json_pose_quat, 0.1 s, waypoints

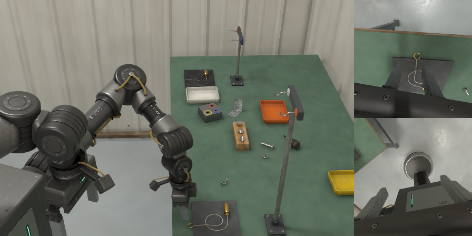R 315 31 563, 0 0 -100, 0 -100 0, 110. L 365 535 89, 14 3 -99, -20 98 0, 38. Camera 721 -507 1272, -28 76 -59, 94 34 -1
{"right": {"position": [0.315, 0.031, 0.563], "rotation": [0.000, 1.000, 0.000, 0.000], "gripper": 0.110}, "left": {"position": [0.365, 0.535, 0.089], "rotation": [0.073, -0.099, 0.992, 0.008], "gripper": 0.038}}

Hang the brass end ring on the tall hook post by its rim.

{"right": {"position": [0.315, 0.030, 0.563]}, "left": {"position": [0.364, 0.545, 0.043], "rotation": [0.134, -0.178, 0.974, 0.026]}}
